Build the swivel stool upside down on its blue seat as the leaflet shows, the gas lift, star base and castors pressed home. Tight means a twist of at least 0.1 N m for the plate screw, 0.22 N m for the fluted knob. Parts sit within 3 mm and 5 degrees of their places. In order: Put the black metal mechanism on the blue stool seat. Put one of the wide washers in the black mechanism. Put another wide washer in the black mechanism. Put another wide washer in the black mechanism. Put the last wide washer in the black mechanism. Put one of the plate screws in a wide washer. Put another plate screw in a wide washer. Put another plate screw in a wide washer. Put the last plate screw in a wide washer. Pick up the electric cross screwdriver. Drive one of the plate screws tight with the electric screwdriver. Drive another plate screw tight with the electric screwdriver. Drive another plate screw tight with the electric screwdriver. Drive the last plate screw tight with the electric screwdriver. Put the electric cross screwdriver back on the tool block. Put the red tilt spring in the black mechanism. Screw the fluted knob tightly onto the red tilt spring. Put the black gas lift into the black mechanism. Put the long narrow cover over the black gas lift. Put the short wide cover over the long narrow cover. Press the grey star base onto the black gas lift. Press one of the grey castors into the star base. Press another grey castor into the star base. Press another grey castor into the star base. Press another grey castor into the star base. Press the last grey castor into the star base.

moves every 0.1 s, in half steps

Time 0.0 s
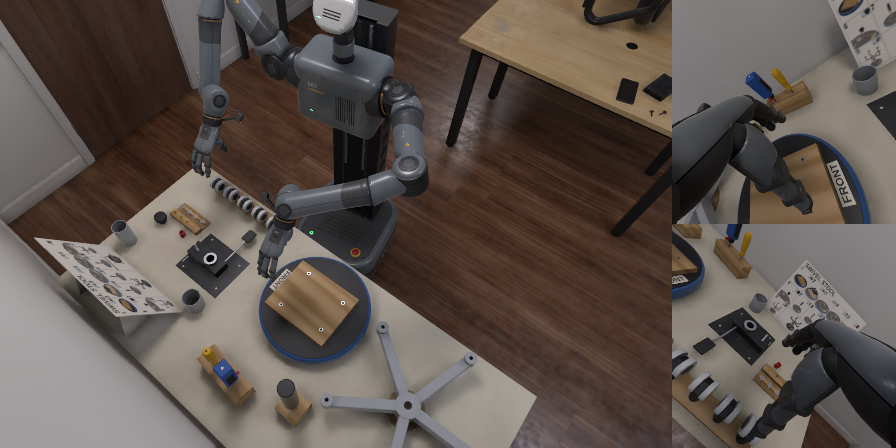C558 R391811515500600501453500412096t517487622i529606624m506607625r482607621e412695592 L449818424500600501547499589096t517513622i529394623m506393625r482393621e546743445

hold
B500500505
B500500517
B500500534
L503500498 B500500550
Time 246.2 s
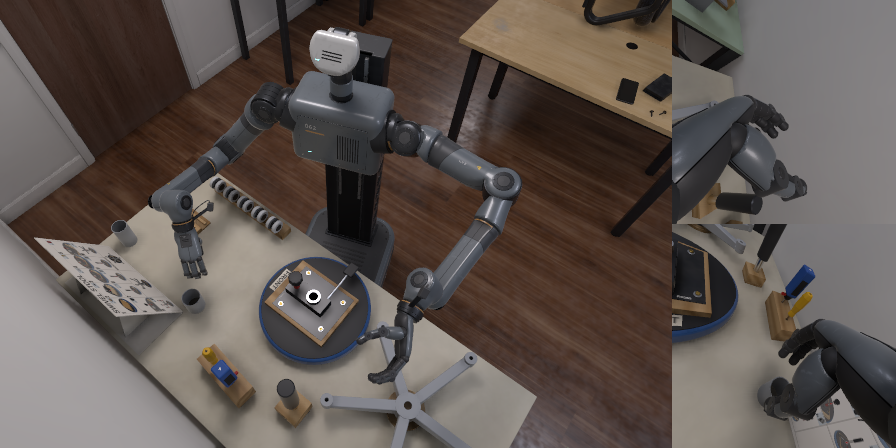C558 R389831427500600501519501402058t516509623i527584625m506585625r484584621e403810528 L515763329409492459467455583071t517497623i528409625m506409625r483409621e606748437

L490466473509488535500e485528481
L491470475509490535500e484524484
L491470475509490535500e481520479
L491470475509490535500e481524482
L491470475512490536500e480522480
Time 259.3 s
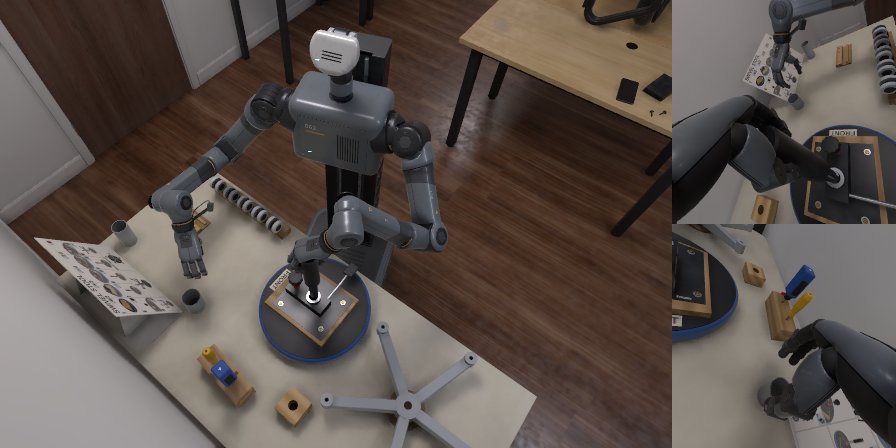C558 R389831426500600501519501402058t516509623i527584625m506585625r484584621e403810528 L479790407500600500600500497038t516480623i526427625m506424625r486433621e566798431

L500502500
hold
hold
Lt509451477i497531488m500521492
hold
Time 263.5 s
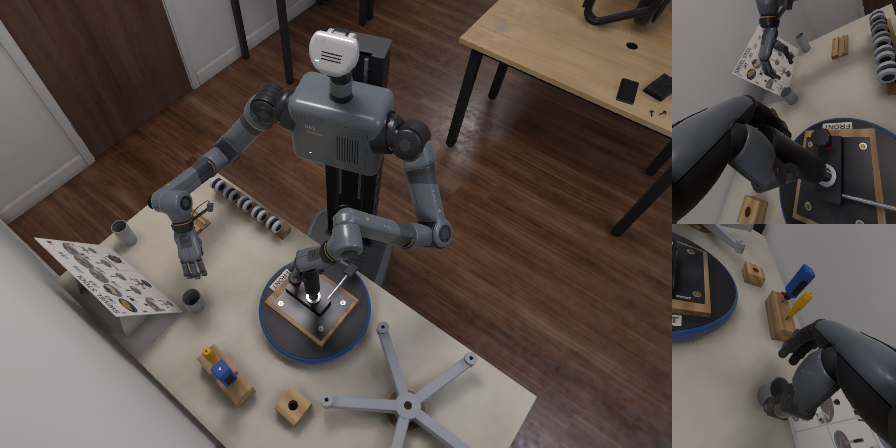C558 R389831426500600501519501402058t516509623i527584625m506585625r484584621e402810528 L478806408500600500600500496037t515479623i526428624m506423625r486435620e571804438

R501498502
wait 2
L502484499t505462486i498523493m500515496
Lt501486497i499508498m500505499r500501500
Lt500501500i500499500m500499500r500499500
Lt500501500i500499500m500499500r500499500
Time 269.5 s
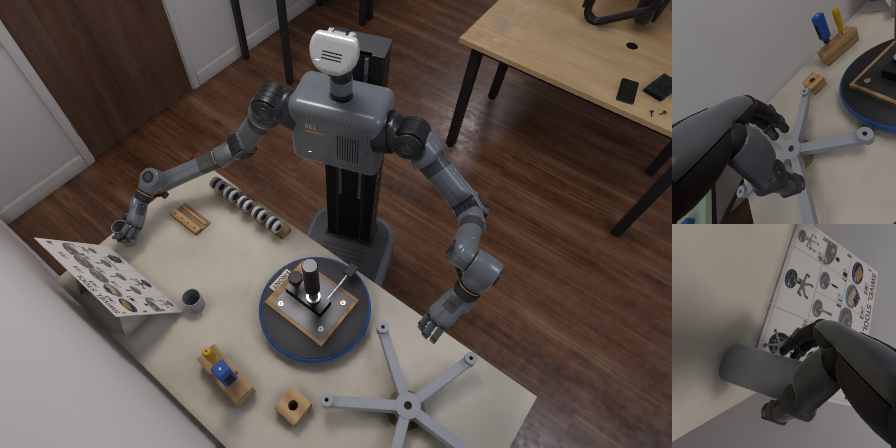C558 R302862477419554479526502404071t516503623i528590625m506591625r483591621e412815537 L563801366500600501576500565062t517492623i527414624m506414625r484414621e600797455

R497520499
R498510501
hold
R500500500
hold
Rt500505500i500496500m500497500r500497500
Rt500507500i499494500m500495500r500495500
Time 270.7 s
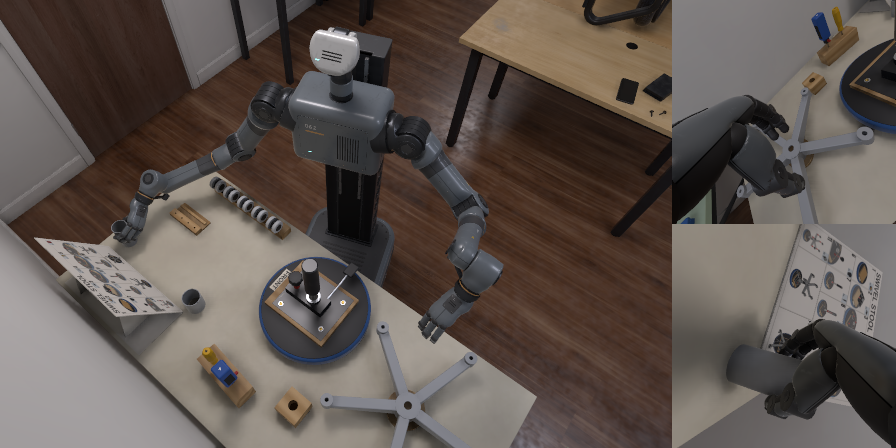C558 R301865477419554479526502403053t516512623i527581625m506582625r484582621e411815535 L563801366500600501576500565062t517492623i527414624m506414625r484414621e600797455

Rt500499500i500500501m500495500r500495500
Ri500501500m500495500r500495500
Rt501503501i500498500m500500499r500495500
Rt501510500i500495499m500500499
Rt501515499i499493499m500498499
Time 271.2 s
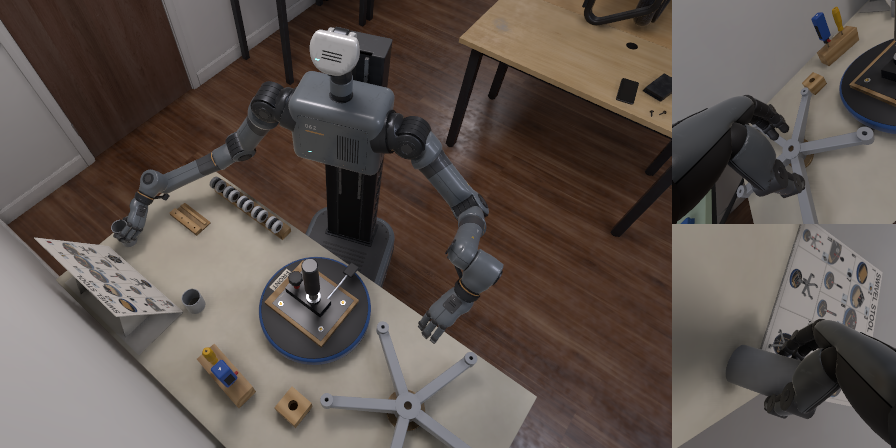C558 R301865477419554479526502403051t517512624i527580625m506580624r485576621e411815535 L563801366500600501576500565062t517492623i527414624m506414625r484414621e600797455

Rt501515498i499493499
Ri499492499m500495499r500498500
hold
Ri499491499
hold
R500498500
R500486500
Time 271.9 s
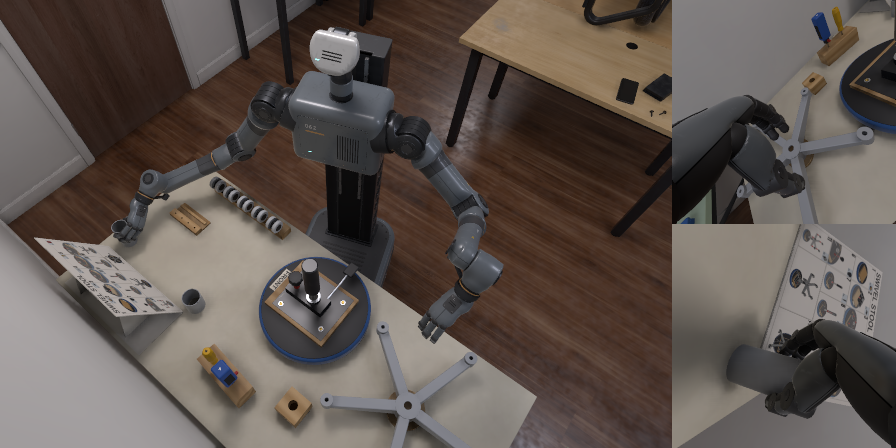C558 R301865477419554479526502403050t517514623i527580624m506579624r485575621e411815535 L563801366500600501576500565062t517492623i527414624m506414625r484414621e600797455

R506470498500496500500
R529454490500486500500
R556444482500474500500e519500540
R571438477500468500500
R579438474500466500500
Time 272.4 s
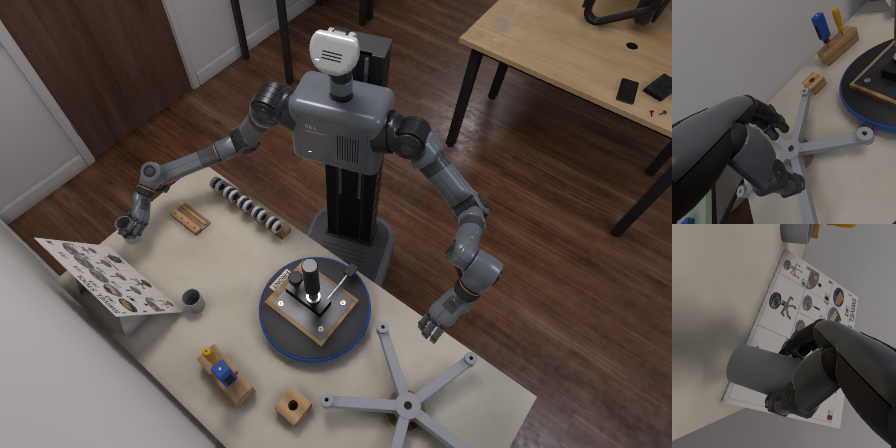C558 R312852473423554466541502409049t517514623i527580624m506579624r485575621e415814544 L563801366500600501576500565062t517492623i527414624m506414625r484414621e600797455

R584442471500464500500
R585446470499464498500
R587450469499466498500
R588452466498466501500e512496518
R589454467498466501500e509498513
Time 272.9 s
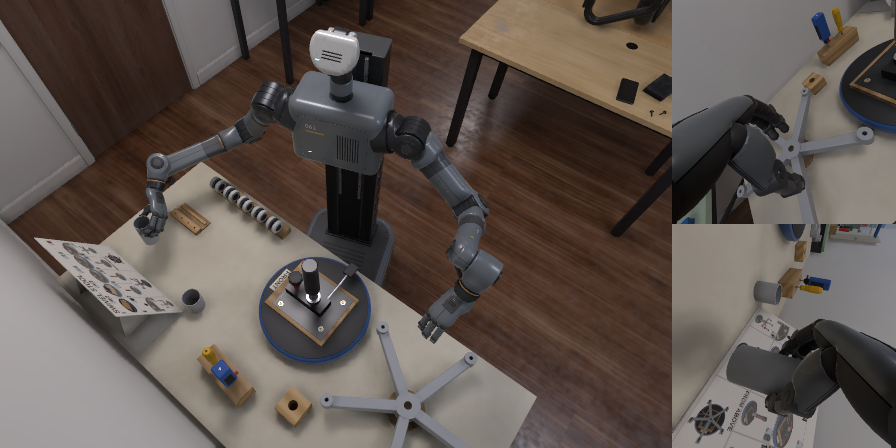C558 R336838464438554444568502427049t517514623i527580624m506579624r485575621e418812554 L563801366500600501576500565062t517492623i527414624m506414625r484414621e600797455

R589454467499466498500e502496513
R588454466499464498500e495494511
R588452466500464500500e492492506
R588452466500466500500
R587454464500466500500
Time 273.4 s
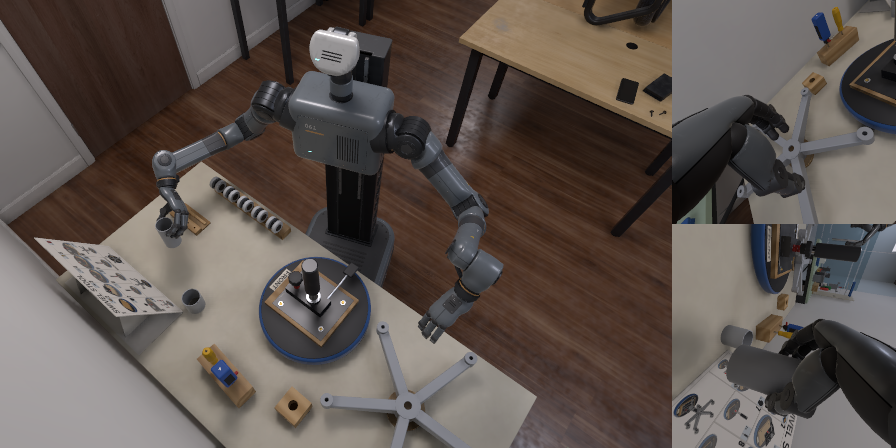C558 R361825453459555427588501452049t517514623i527580624m506579624r485575621e418810556 L563801366500600501576500565062t517492623i527414624m506414625r484414621e600797455

R585454462500464500500
R584452461499466498500
R584452461499466498500
R583452459499466498500e471498467
R582454460500466500500e470500458
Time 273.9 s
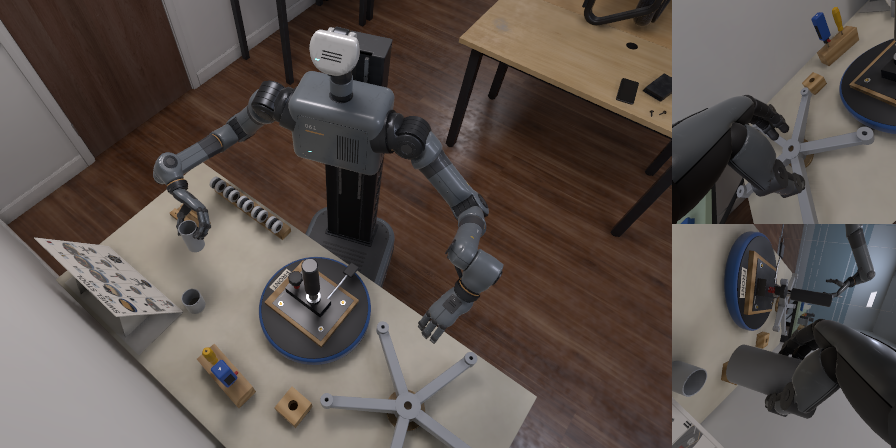C558 R383814443482555418598501479049t517514623i527580624m506579624r485575621e411809552 L563801366500600501576500565062t517492623i527414624m506414625r484414621e600797455

R583454459500464500500
R583454459500466500500
R584454461499466498500
R585454462499466498500
R585454462500468500500e474494428
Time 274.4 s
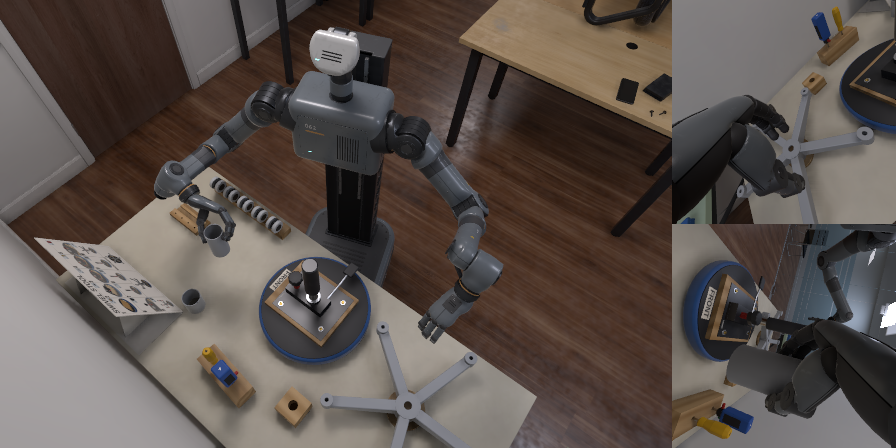C558 R409800430512555417599500515049t517514623i527580624m506579624r485575621e401807537 L563801366500600501576500565062t517492623i527414624m506414625r484414621e600797455

R588454466500468500500t500513498m500496500r500498499e481496424
R589454467499468498500
R590456469499468498500 L500500500
R588456470500468500500
R588456470500466500500e500486406
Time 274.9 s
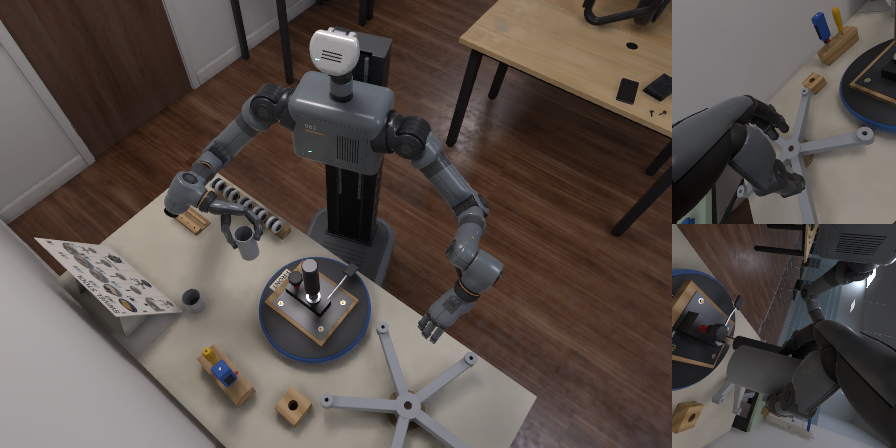C558 R435787421537555425590500544049t516513623i527580624m506579625r485575620e396804515 L563801366500600501576500565062t517492623i527414624m506414625r484414621e600797455

R590456469499466498500
R592456468499468498500
R590460466500468500500
R589466465500466500500
R589472465499464498500e543472402
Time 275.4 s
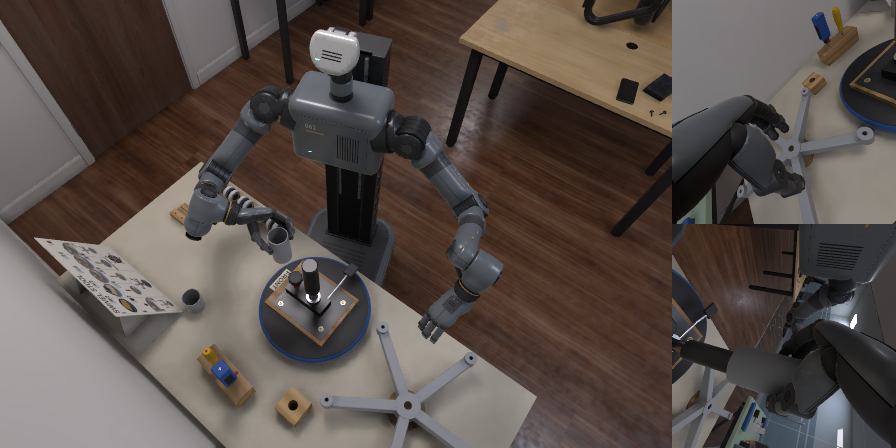C558 R460776412559555440571500570049t516513623i527580624m506579625r485575620e400797488 L563801366500600501576500565062t517492623i527414624m506414625r484414621e600797455

R587478464499466498500e551472411
R577486468500470500500e548472425
R550504481500480500500e530484458
R522516493e513502491
R502512499
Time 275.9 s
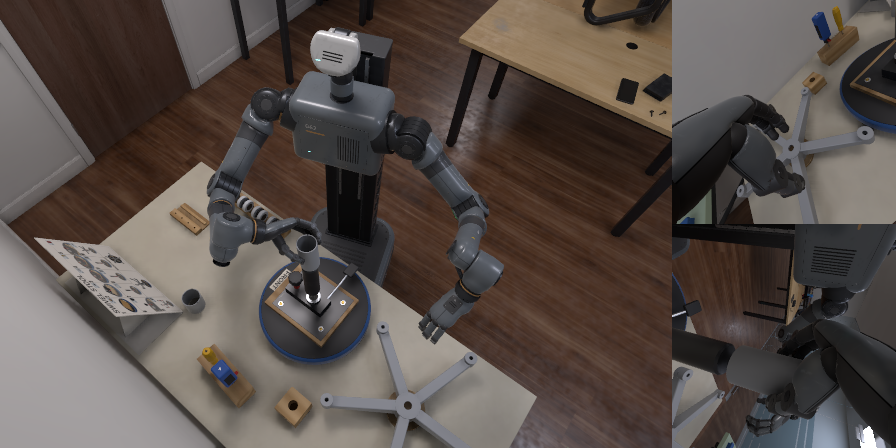C558 R478775405571554456553499585049t516513623i527580624m506579625r485575620e410792472 L564801366500600501576500565062t517492623i527414624m506414625r484414621e600797455

hold
R498500501
hold
hold
R500500500
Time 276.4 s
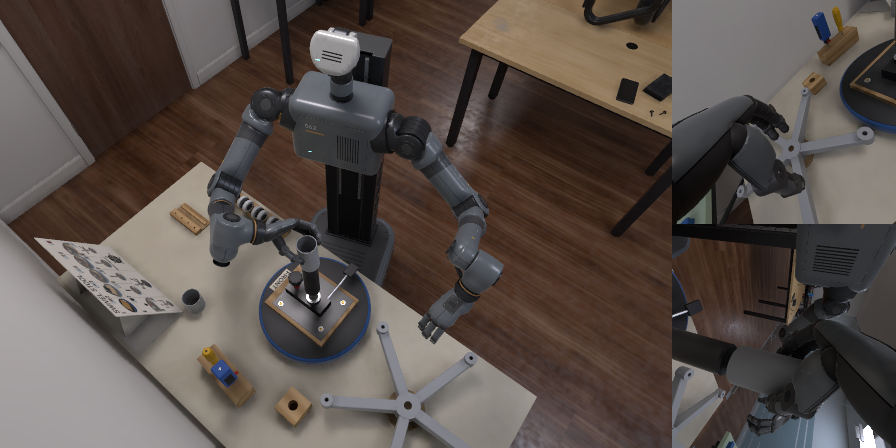C558 R477776406571554455554499584049t516513623i527580624m506579625r485575620e410792472 L563801366500600501576500565062t517492623i527414624m506414625r484414621e600797454

R500502500
R502506499501498504500
R503510501502498506500
R503510501502500506500
R503508501
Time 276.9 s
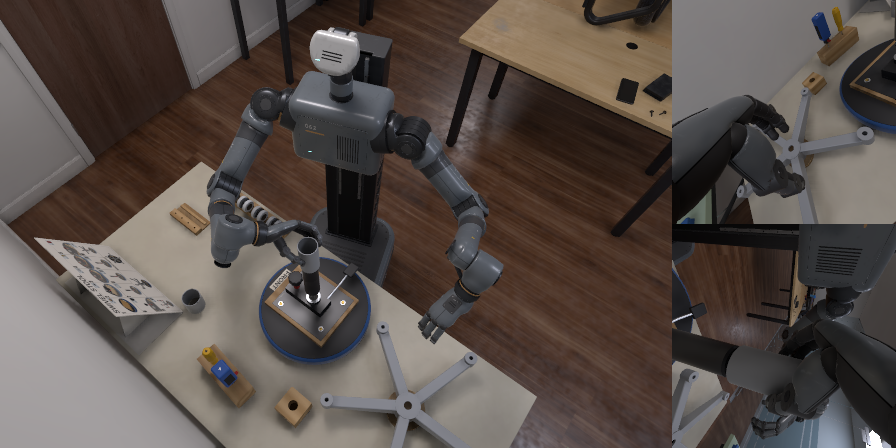C558 R478778405569557456553500585049t516513623i527580624m506579625r485575620e409792472 L563801366500600501576500565062t517492623i527414624m506414625r484414621e600797454

hold
hold
hold
R497508499501500502500
R497514499503500501500t502514499r500499500
R498522501
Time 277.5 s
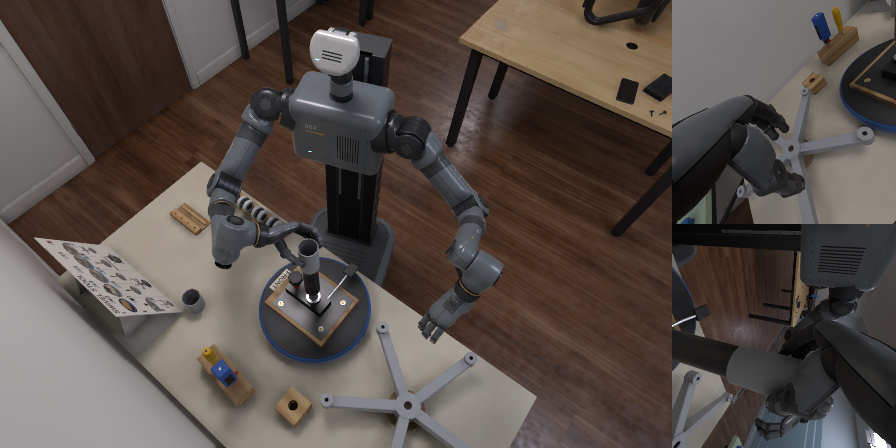C558 R478780405569558457553500585049t516513623i527580624m506579625r485575620e409792472 L563801366500600501576500565062t517492623i527414624m506414625r484414621e600797455

R498530501
R498546501
R500562500
R500570500
R498572501
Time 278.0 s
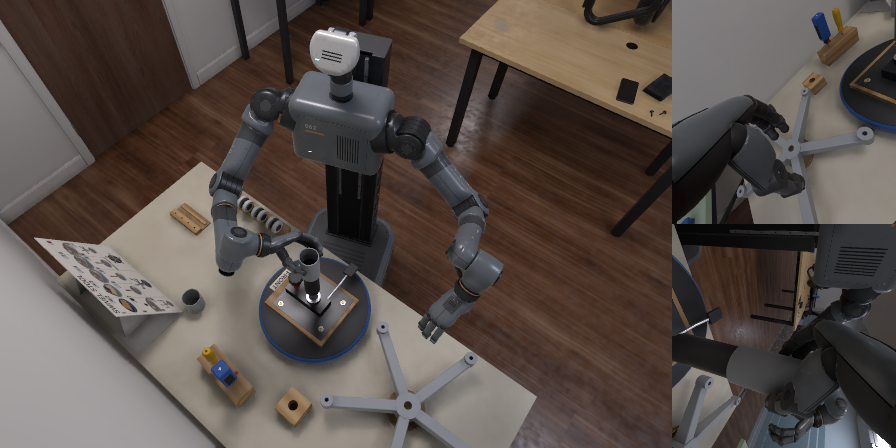C558 R478794406569558457553499585049t517513623i527580624m506579625r485575621e409797477 L563801366500600501576500565062t517492623i527414624m506414625r484414621e600797455

R499570503
R501570502e510524522
R500570500e511524519
R500570500e508520519
R500572500e507518517
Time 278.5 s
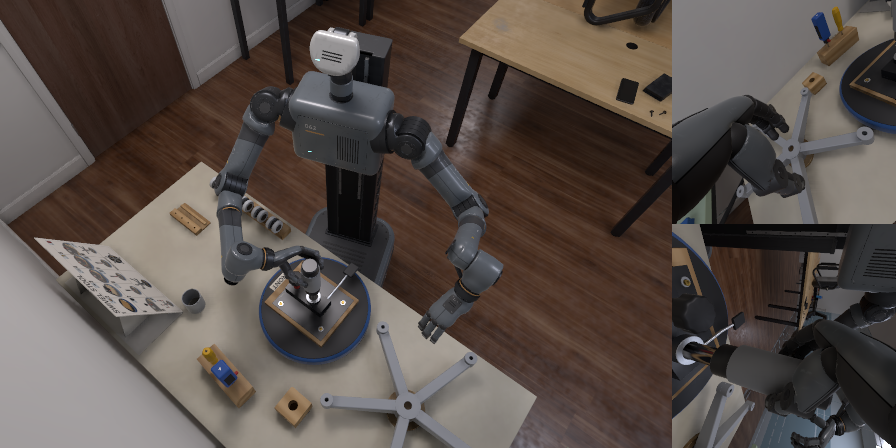C558 R478814406569558457553500585049t517513623i527580624m506579625r485575621e411803483 L563801366500600501576500565062t517492623i527414624m506414625r484414621e600797454

R500570500e508516516
R498564501e509514513
R498554501
R500540500
R500524500
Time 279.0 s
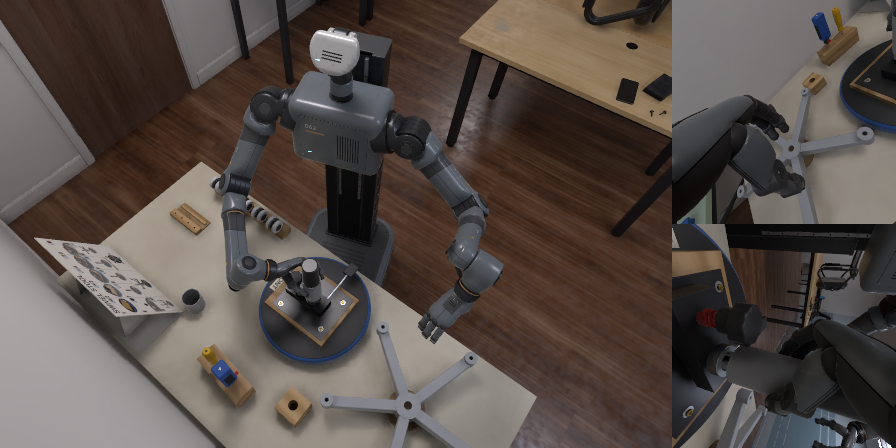C558 R478830406569558457553500585049t517513623i527580624m506579625r485575621e414807486 L563801366500600501576500565062t517492623i527414624m506414625r484414621e600797454

R501512502
hold
hold
hold
R500506500
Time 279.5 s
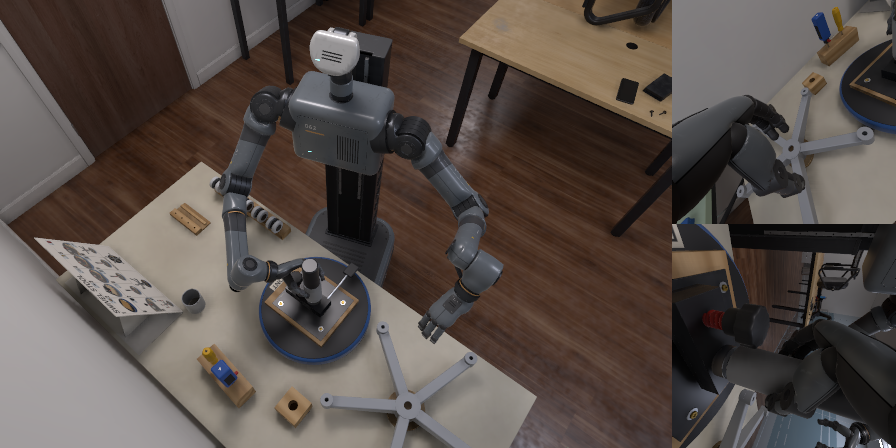C558 R478832406569558457553500585049t517513623i527580624m506579625r485575621e414807486 L563801366500600501576500565062t517492623i527414624m506414625r484414621e600797454

R500514500
R500520500498500501500
R500520500t500514499i500492500
R500520500
R500520500
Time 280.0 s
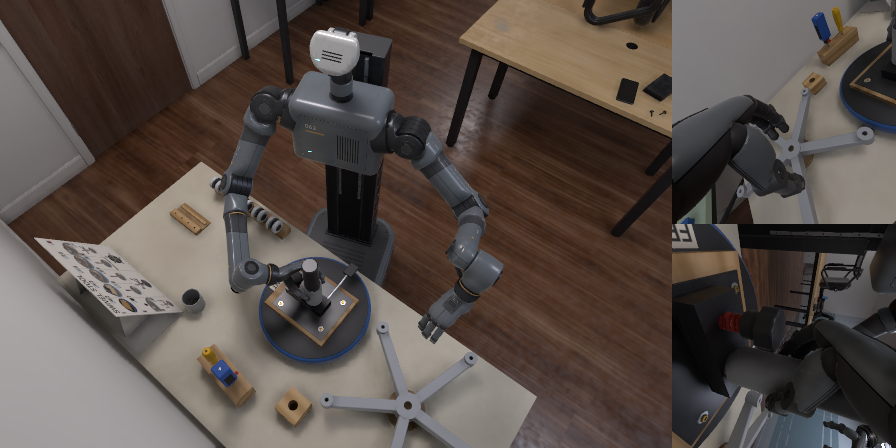C558 R478837406569558456553501585049t516514624i527580625m506579625r485575621e414808487 L563801366500600501576500565062t517492623i527414624m506414625r484414621e600797454

R500512500
hold
R500502500498500501500
hold
Rt501510499i500494500m500497500
Rt500503500i500498500m500499500r500499500
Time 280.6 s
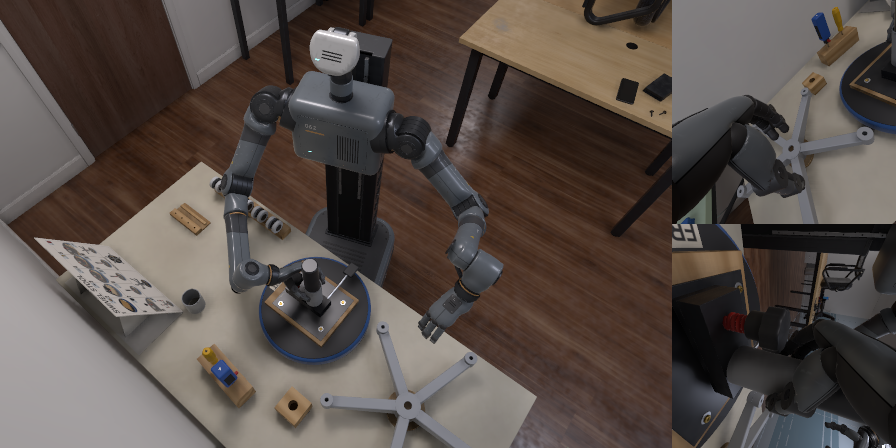C558 R478838406569558456553501585050t516513624i527580625m506579625r485575621e415808487 L563801366500600501576500565062t517492623i527414624m506414625r484414621e600797454

Rt500499500i500501500m500501500r500501500
Rt500499500i500501500m500501500r500502500
Rt500499500i500502500m500502500r500503500
Rt500498500i500502500m500503500r500503500
Rt500494500i501506500m500506500r499507500
Rt501492500i501507500m500508500r499511500
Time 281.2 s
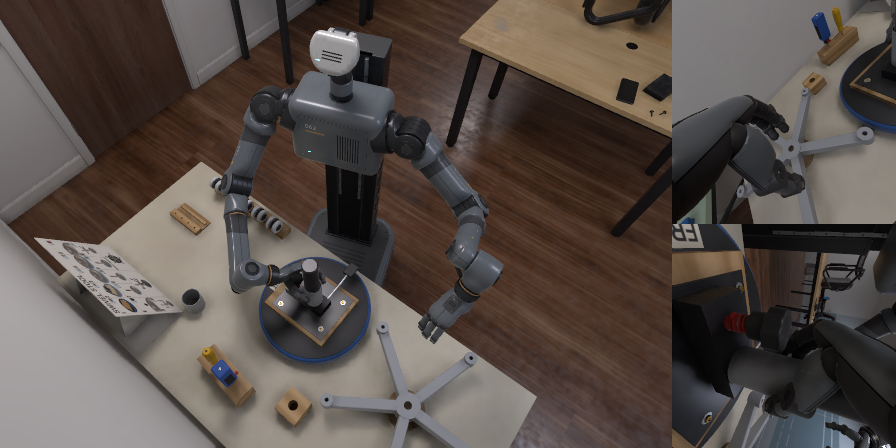C558 R478838406569558456553501585058t516510624i527584625m506583625r484580621e415808487 L563801366500600501576500565062t517492623i527414624m506414625r484414621e600797454

Rt501494500
hold
Rr500502500
hold
hold
R488490508t500495500i501505500m500506500r499506500
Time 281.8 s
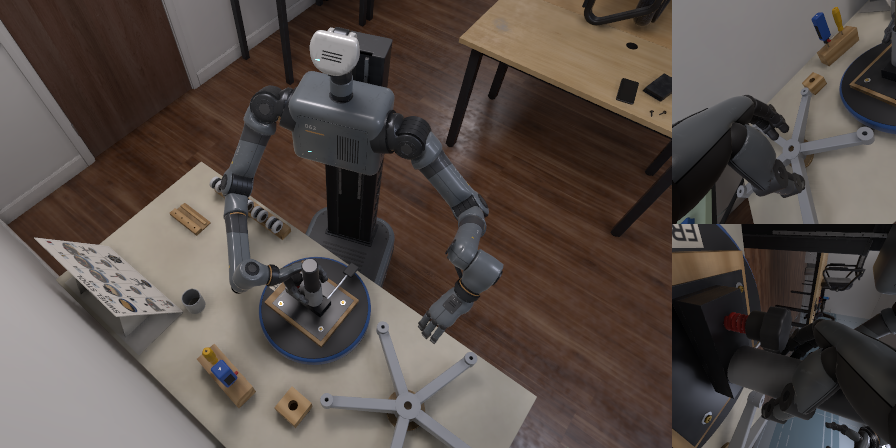C558 R478838406569558456553501585069t516504624i527589625m506589625r484589621e415808487 L563801366500600501576500565062t517492623i527414624m506414625r484414621e600797454

R475478517
R462466525
R455460530502502499500
R463458524506508498500
R475458517512516499500
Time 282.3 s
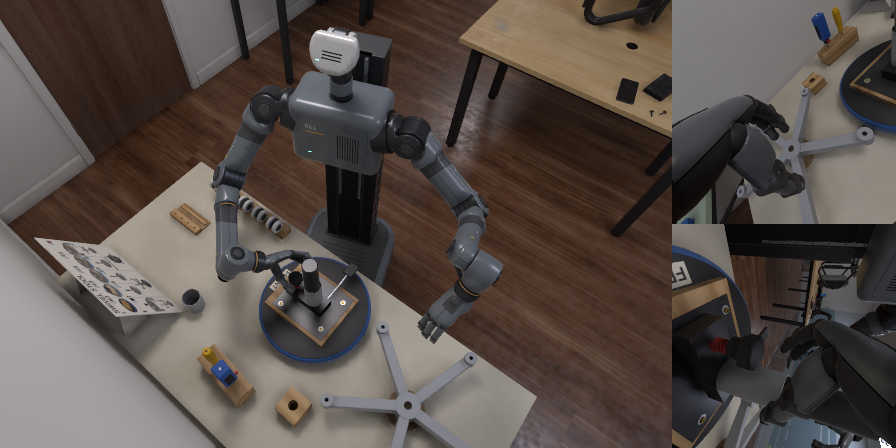C558 R468828413567559454557499582080t516498624i528594625m506595625r483595621e408807494 L563801366500600501576500565062t517492623i527414624m506414625r484414621e600797454

R477470513518522498500e490506528
R472482512519528497500e493508533
R466494513521530498500
R462500515522530497500
R462504515522530497500
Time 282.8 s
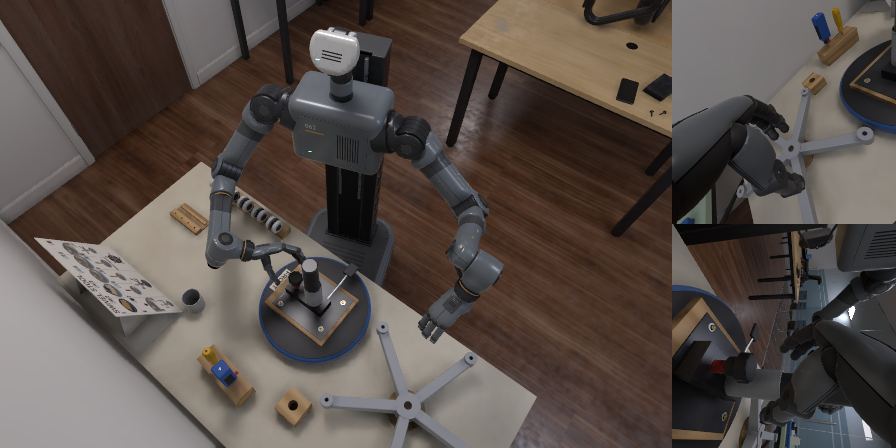C558 R459825416555567450577483562080t516498624i528594625m506595625r483595621e404809504 L563801366500600501576500565062t517492623i527414624m506414625r484414621e600797455

R463504513521530498500
R466504513521530498500
R464504514522530497500
R464506514520530494500
R461506514519530492500
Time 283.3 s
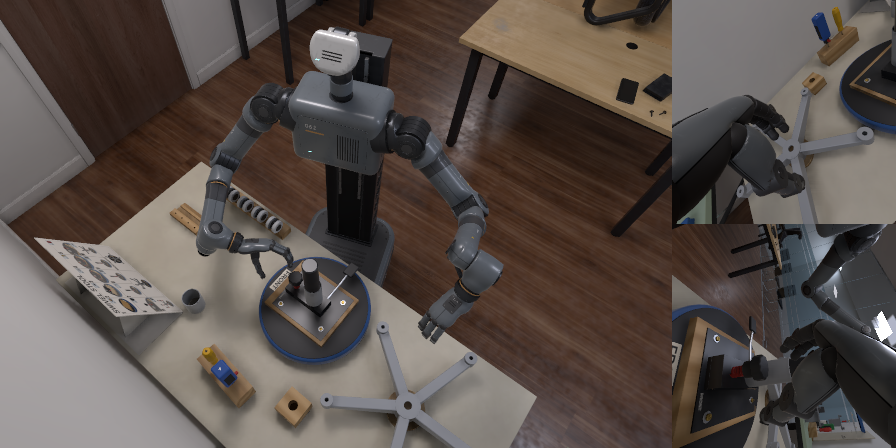C558 R449827420544575450589472536080t516498624i528594625m506595625r483595621e401809515 L563801366500600501576500565062t517492623i527414624m506414625r484414621e600797455

R461508514521530491500
R463508513521530491500e505506540
R464506512519530489500
R464508512519530489500
R462508511521530491500
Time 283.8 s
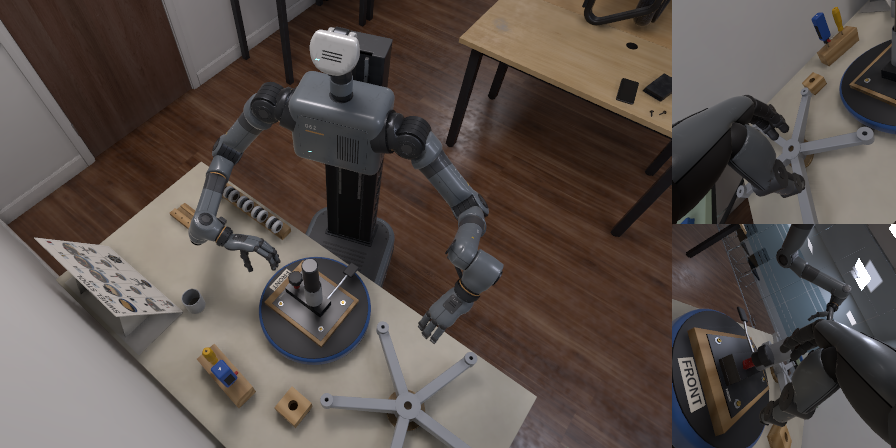C558 R439829423537581454591460502080t516498624i528594625m506595625r483595621e402810526 L563801366500600501576500565062t517492623i527414624m506414625r484414621e600797455

R461508509521530491500
R461506507518530491500
R461508507518530491500
R460508505521532491500
R461508502521532491500
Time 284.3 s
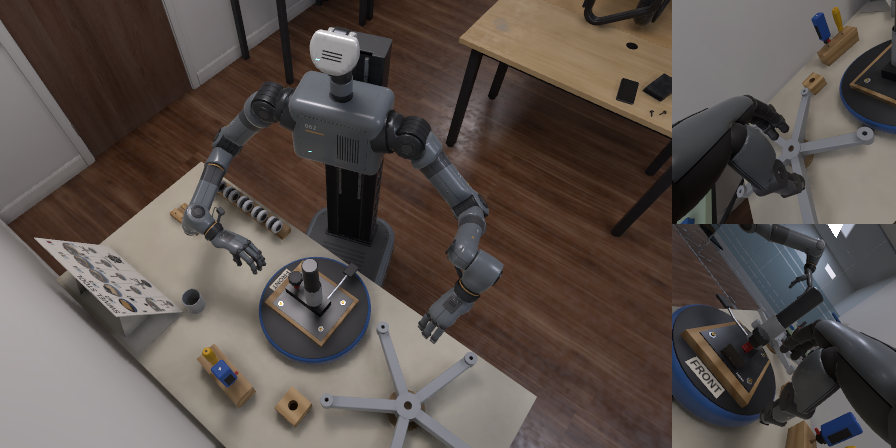C558 R427831426531586461581454464080t516498624i528594625m506595625r483595621e402808534 L563801366500600501576500565062t517492623i527414624m506414625r484414621e600797455

R461508502518530491500
R460508500518530491500
R458508499518530488500
R458508499516530484500
R460508498513530484500e508504512
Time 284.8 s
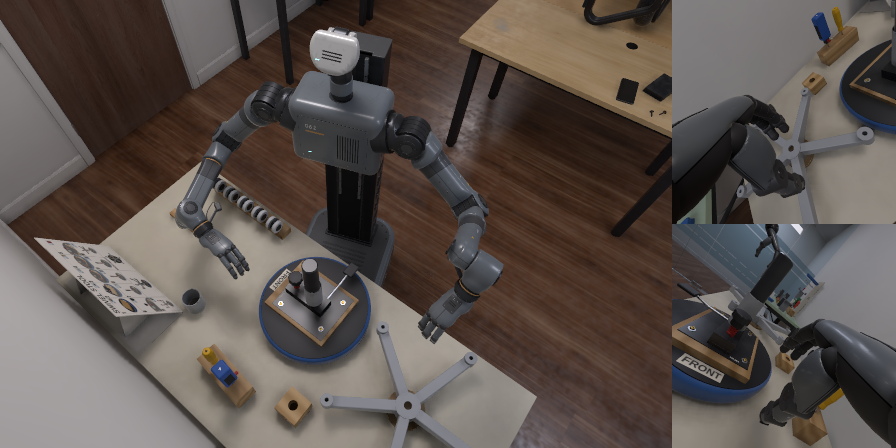C558 R415834426531589466561454436080t516498624i528594625m506595625r483595621e401807539 L563801366500600501576500565062t517492623i527414624m506414625r484414621e600797455

R461510495513530484500e508506509
R460508493513530484500e504502507
R460508493513530484500e502498506
R458510492513530484500e501498504
R458510492515530483500e499498503
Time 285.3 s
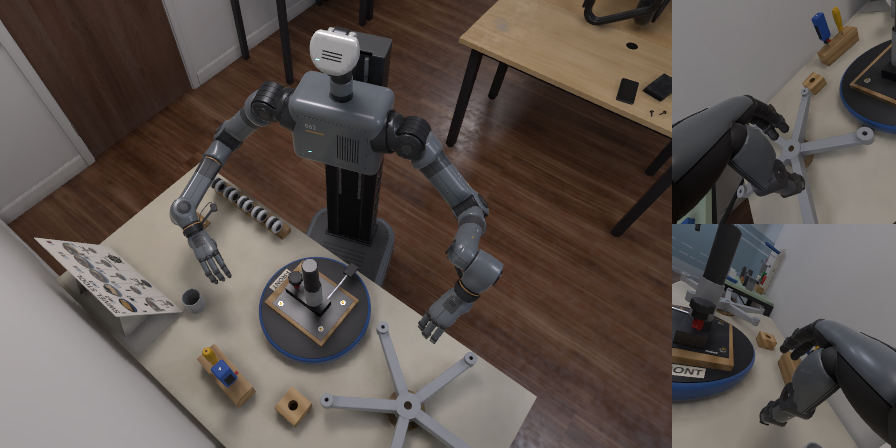C558 R404836424536588468532456416080t516498624i528594625m506595625r483595621e402807540 L563801366500600501576500565062t517492623i527414624m506414625r484414621e600797455

R460508490515530483500
R461508488513530484500
R462508487513530484500
R462508487513530484500
R461508485513530484500
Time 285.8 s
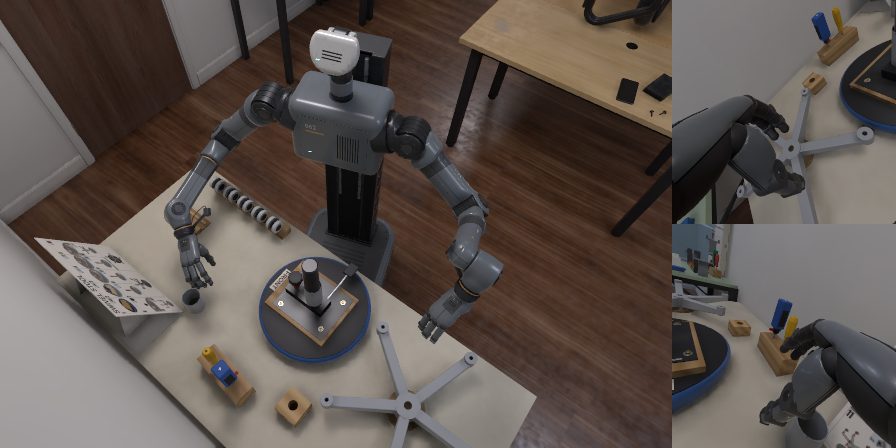C558 R395838422541586469503465407080t516498624i528594625m506595625r483595621e400806540 L563801366500600501576500565062t517492623i527414624m506414625r484414621e600797455

R461508485513532484500
R462508487512532482500
R461510488509530482500
R461512488507530481500
R462512487508530480500
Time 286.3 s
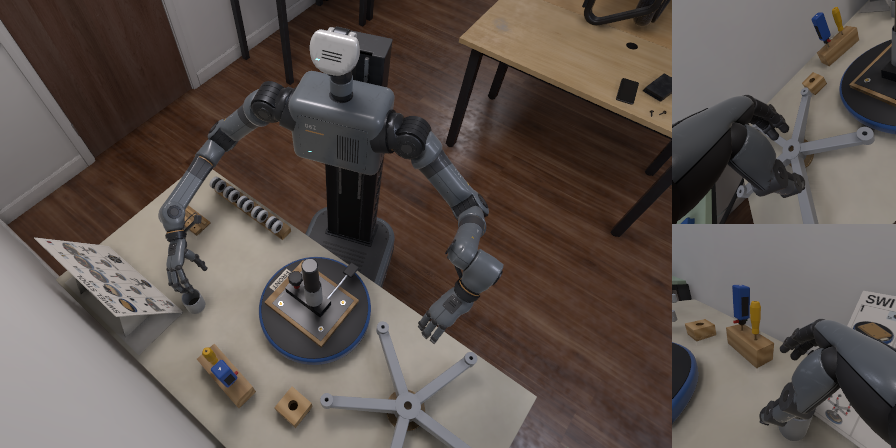C558 R384841418546582465470477408080t516498624i528594625m506595625r483595621e398804538 L563801366500600501576500565062t517492623i527414624m506414625r484414621e600797455

R462512487508530480500
R463512488507530481500
R473512492504524485500e501504494
R478508493504518488500e503504493
R488502489501514490500e477478498
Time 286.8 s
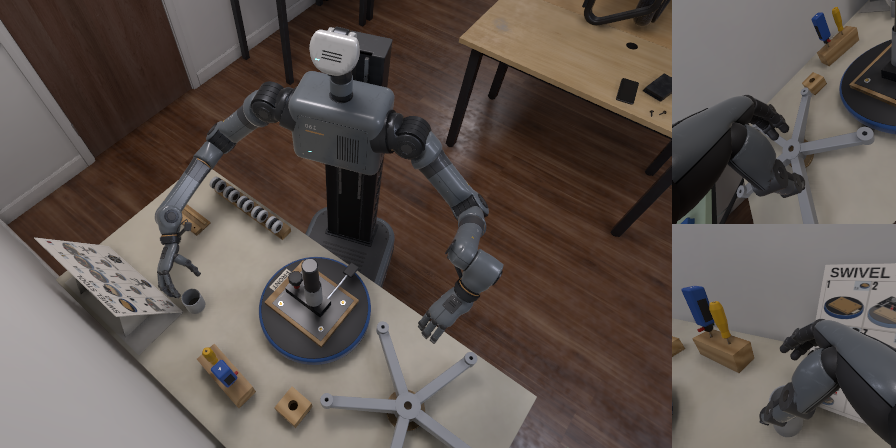C558 R375844415550576458445489417080t516498624i528594625m506595625r483595621e397804536 L563801366500600501576500565062t517492623i527414624m506414625r484414621e600797455

R491504487501514490500e433422504
R488522496506520487500e420396498
R482538505508526483500e446418490
R487538506506520487500e479466490
R497530502504512495500e496496493
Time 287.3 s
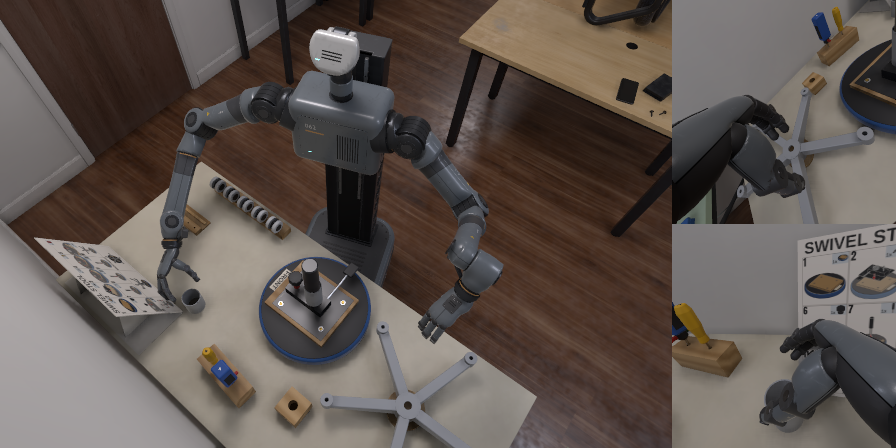C558 R372851414550571451430500429080t516498624i528594625m506595625r483595621e383786535 L563801366500600501576500565062t517492623i527414624m506414625r484414621e600797455

R502516499502504499500e499504496
Re501500497
R500500500
hold
R501502502
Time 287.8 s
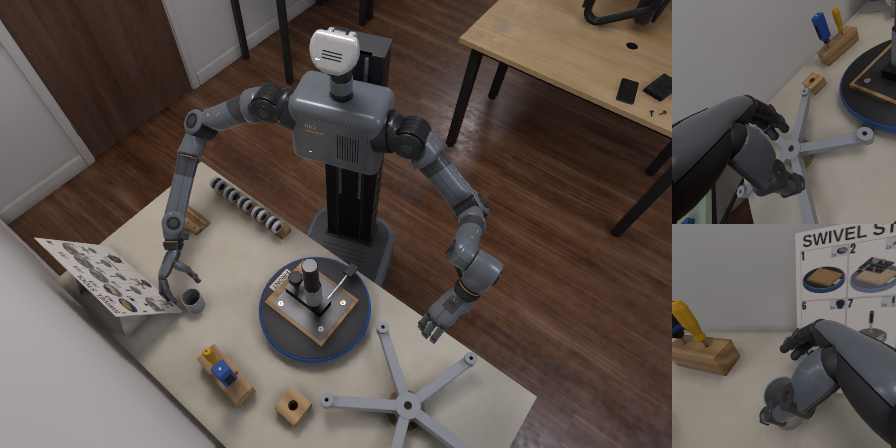C558 R372852414550572451429501429080t516498624i528594625m506595625r483595621e384787534 L563801366500600501576500565062t517492623i527414624m506414625r484414621e600797455

R502510499
R505522497
R506538494e514528488
R507550493e519534485
R507548493498500501500e522534486
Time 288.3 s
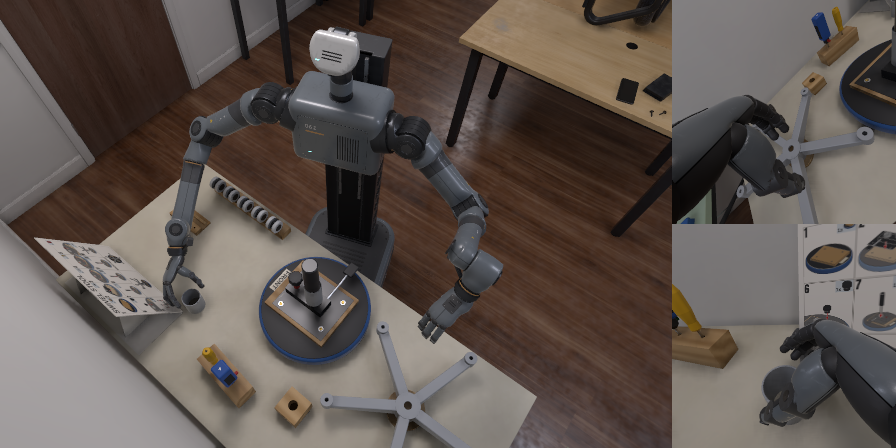C558 R373862412550571451430501429080t516498624i528594625m506595625r483595621e387792531 L563801366500600501576500565062t517492623i527414624m506414625r484414621e600797455

R504536495e519530489
R503528498
R503520498
R500512500
hold
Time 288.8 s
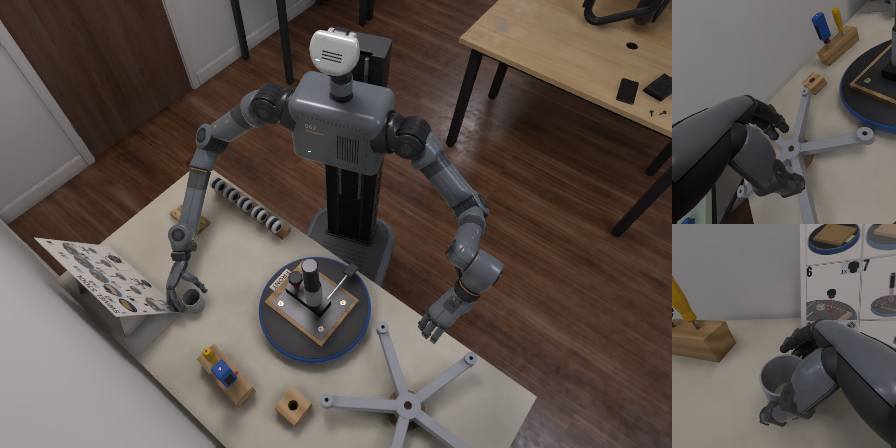C558 R374867412550571451430500429080t516498624i528594625m506595625r483595621e391798529 L563801366500600501576500565062t517492623i527414624m506414625r484414621e600797454

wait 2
Rt501504500i500497500m500496500r501494500
hold
Rm500495500r501494500
Rt500504500i500497500m500495500r501494500
Rt500504500m500495500r500495500
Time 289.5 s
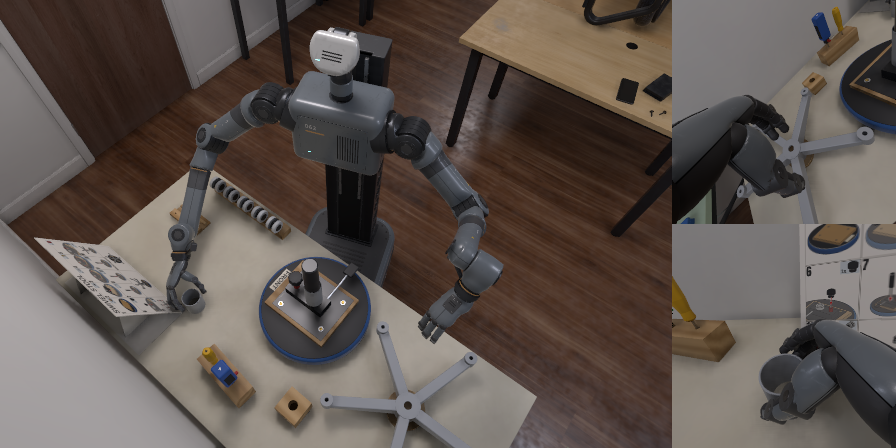C558 R374867412550571451430500429071t517503624i528591625m506590625r484588621e391798529 L563801366500600501576500565062t517492623i527414624m506414625r484414621e600797454

Ri500497500m500495500r500495500
Rt500504500i500497500m500495500r500495500
Rm500495500r500495500
Rt500504500i500497500m500495500r500495500
Rt500499500i500497500m500500499r500495500
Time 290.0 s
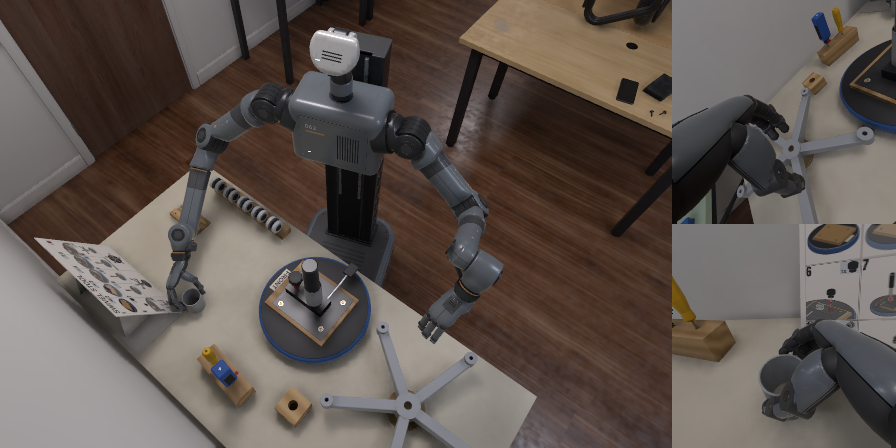C558 R374867412550571451430500429062t517507624i527587625m506584625r484580621e391798529 L563801366500600501576500565062t517492623i527414624m506414625r484414621e600797454

Ri500497500r500495500
Ri500497500r500495500
Ri500496500r500501500
hold
Ri500496500
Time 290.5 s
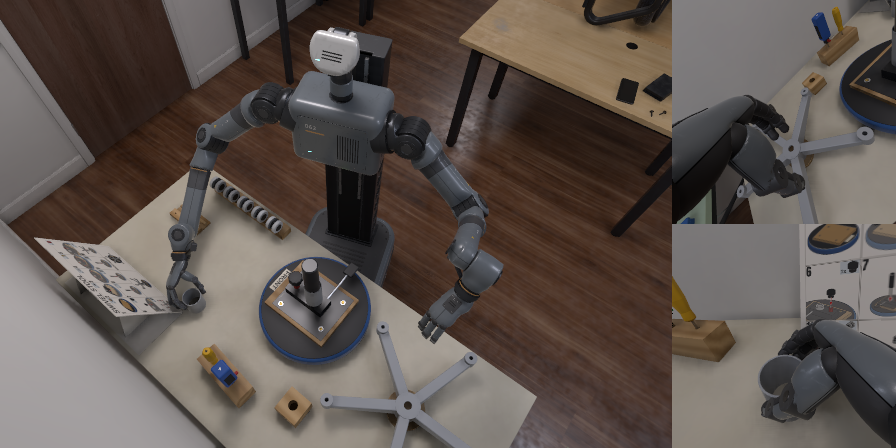C558 R374867412550571451430500429061t517505624i527581625m506584624r485578621e391798529 L563801366500600501576500565062t517492623i527414624m506414625r484414621e600797454

Ri500495500
Ri500500499
Rt500506500i500498499m500499500r500499500
Rt500512500i500496499m500497500
Rt500514500i500493500m500496500r500498500
hold
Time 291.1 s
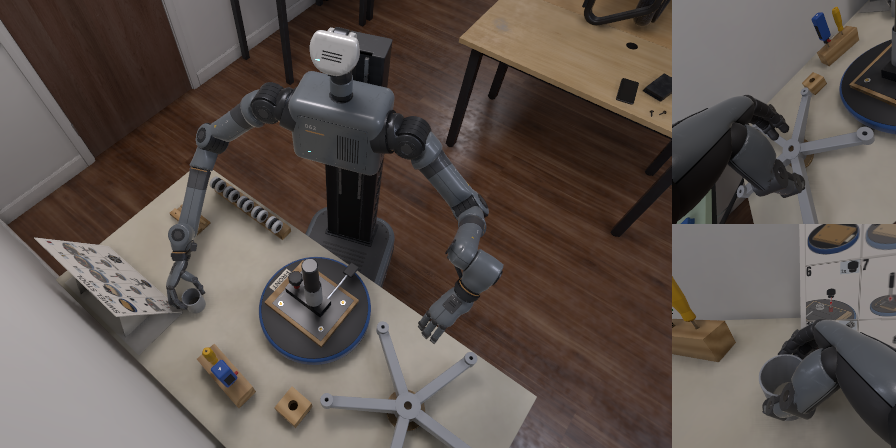C558 R374867412550571451430500429057t517508624i527580625m506583624r485578621e391798529 L563801366500600501576500565062t517492623i527414624m506414625r484414621e600797454

Rt500513499i499491499m500495499
Rt501513499m500495500r500497500
hold
hold
R501486502
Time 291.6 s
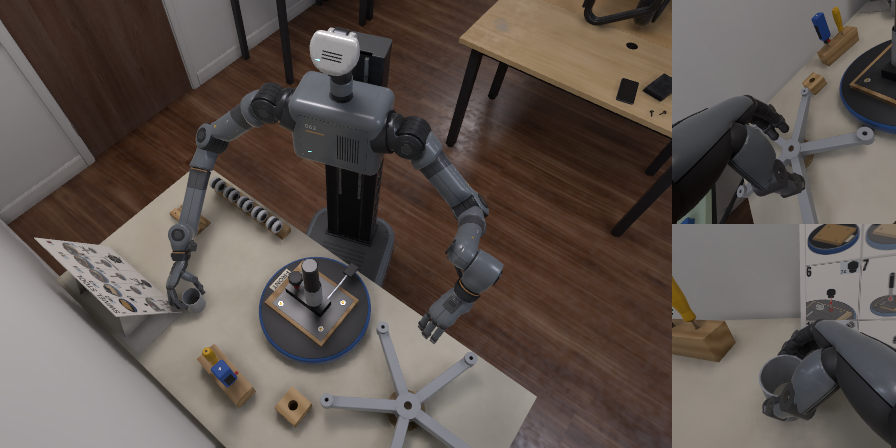C558 R374867412550572451430500429057t517507624i526579624m506582625r485577621e391798529 L563801366500600501576500565062t517492623i527414624m506414625r484414621e600797454

R503466501
R509440499500496500500
R518418498500490500500e452420508
R525406498500488500500e450404504
R529402497499486498500e457400504
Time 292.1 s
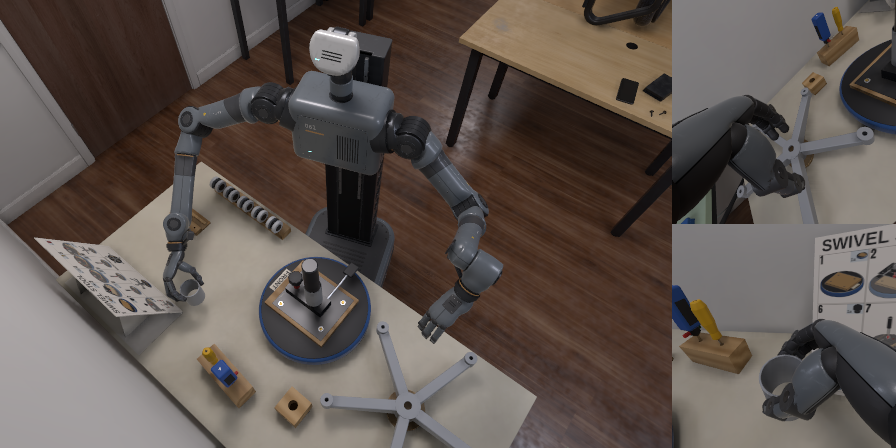C558 R378847411553572454434500424057t517507624i526579624m506582625r485577621e381781532 L563801366500600501576500565062t517492623i527414624m506414625r484414621e600797455

R538402499499486498500e467402500
R542404498502486499500e476402499
R548406497500486500500
R553408496500486500500
R558410497500486500500
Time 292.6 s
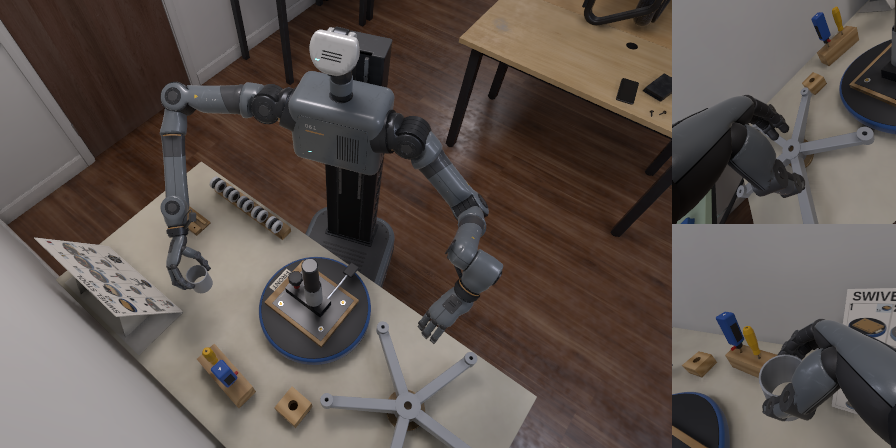C558 R391821411558571461445500417057t517507624i526579624m506582625r485577621e374756531 L563801366500600501576500565062t517492623i527414624m506414625r484414621e600797455

R558414497500486500500
R557424496500488500500e502428489
R553434496500488500500e506434487
R550442496500490500500e507446488
R547450498500492500500e506462491
